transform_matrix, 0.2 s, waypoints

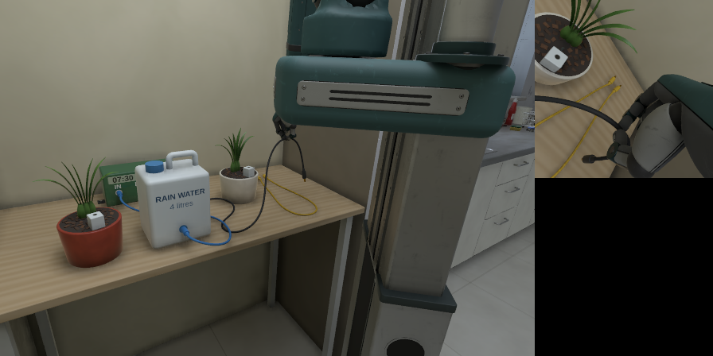R 180 -441 217, -32 -4 -95, 65 -74 -19, 0, tips 18 35 107, 19 50 108, 7 45 63. Base. Camera 86 575 466, 14 -92 -35, -98 -17 4
matrix: 0.689 0.650 -0.320 0.180 0.675 -0.736 -0.041 -0.441 -0.263 -0.188 -0.946 0.217; gripper: 0.000; thumb: 0.018 0.035 0.107; index: 0.019 0.050 0.108; middle: 0.007 0.045 0.063
base: 0.000 0.000 0.000

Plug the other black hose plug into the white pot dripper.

matrix: 0.732 0.605 -0.314 0.157 0.618 -0.783 -0.068 -0.476 -0.287 -0.144 -0.947 0.212; thumb: 0.018 0.040 0.104; index: 0.020 0.045 0.105; middle: 0.006 0.044 0.063
